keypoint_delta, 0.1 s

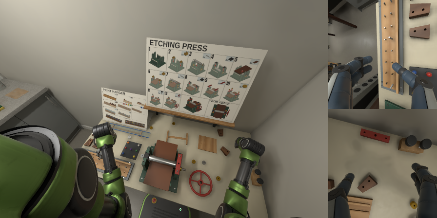R 514 807 290, 32 94 -10, 3 -11 -99, 126, tips 0 -73 145, 12 72 146, -12 72 146. L -369 759 277, -39 84 -38, 33 51 79, 43, tips 0 31 145, 12 -30 146, -12 -30 146. Base. Camera 1776, 0 77 64, 100 0 0

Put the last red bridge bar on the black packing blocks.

R573530508545484495486503498t500500500i500500500m500499500 L500500500501502504498498497t500500500i500500500m500500500 B500500500
